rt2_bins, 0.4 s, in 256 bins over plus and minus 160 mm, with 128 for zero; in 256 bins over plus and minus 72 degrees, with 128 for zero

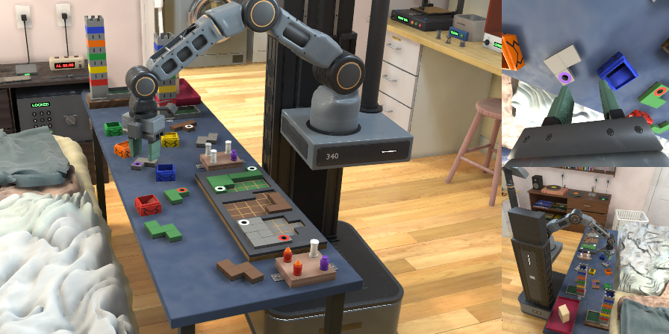R 134 -552 59, 0 0 -100, 67 74 0, 44. Base. Camera 1619 -698 707, -87 25 -42, 26 96 3

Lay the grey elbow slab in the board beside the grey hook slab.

0 109 110 116 128 128 148 136 128 128 128
